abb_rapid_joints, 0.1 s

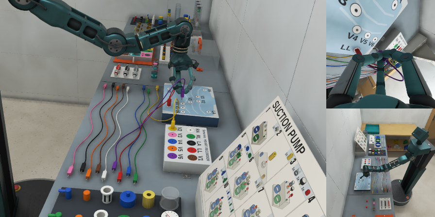R joints 2 55 56 -1 -112 90, 632 -119 120, -3 -65 -76, -3 -76 65, 2, tips 0 -3 149, 11 7 151, -11 6 151. Torso joints 628. Base. Camera 242 -1289 705, 23 85 -48, 97 -22 9
MoveAbsJ [2.3,55.2,56.5,-0.8,-111.7,89.7], vmax, fine, tool0;
g_MoveTo 2.5;
Set_thumb [0.0,-3.1,149.3];
Set_index [11.3,6.5,150.7];
Set_middle [-10.8,6.2,150.8];
Set_torso [628.4];
Set_base [0.0,0.0,0.0];

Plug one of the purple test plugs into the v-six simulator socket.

MoveAbsJ [3.7,54.6,53.3,-0.5,-108.2,86.1], vmax, fine, tool0;
g_MoveTo 10.2;
Set_thumb [0.0,10.9,140.2];
Set_index [-12.7,-7.5,134.7];
Set_middle [13.2,-7.8,133.8];
